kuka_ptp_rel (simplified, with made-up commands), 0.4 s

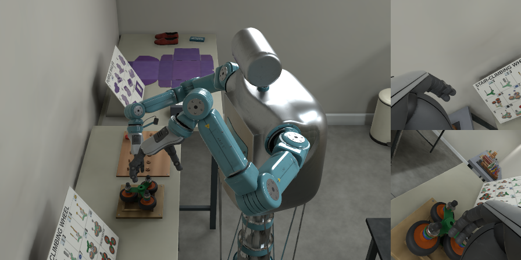R joints 24 52 -29 95 87 -70 -60, 407 -286 119, 0 0 -100, 25 97 0, 41, tips 15 19 124, 24 75 125, 7 74 125. L joints 105 50 -47 91 74 -113 32, 464 328 592, 0 0 -100, -100 0 0, 96, tips 15 12 123, 21 -106 124, 4 -106 125. Torso joints 456. Base. Camera 668 1327 1437, -24 -78 -58, -96 29 0

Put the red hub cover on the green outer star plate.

R: PTP_REL {A1 -9.97, A2 6.91, A3 6.89, A4 0.28, A5 0.75, A6 10.24, A7 7.77}
